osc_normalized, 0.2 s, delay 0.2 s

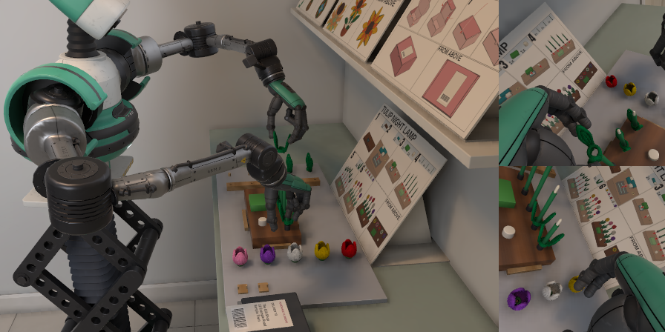R 472 -188 155, 0 0 -100, 61 79 0, 47, tips 15 16 125, 24 77 125, 6 78 126, -10 40 66, -21 39 59. L 475 63 251, -18 -20 -96, -91 40 9, 37, tips 15 -19 124, 24 -71 125, 6 -70 125, -10 -42 58, -22 -41 53. Base. Camera 456 -1187 723, -5 91 -40, 100 4 -2

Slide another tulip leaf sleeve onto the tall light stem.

[0.000, 0.000, 0.000, 0.000, 0.000, 0.000, 0.02, 0.000, 0.000, 0.000, 0.000, 0.000, 0.000, 0.000, 0.000, 0.000, 0.000, 0.000, 0.000, 0.000, 0.000, 0.000, -0.004, 0.002, -0.021, -0.036, -0.047, -0.027, 0.52, 0.000, 0.000, 0.000, 0.000, 0.000, 0.000, 0.000, 0.000, 0.000, 0.000, 0.000, 0.000, 0.000, 0.000, 0.000, 0.000, 0.000, 0.000]
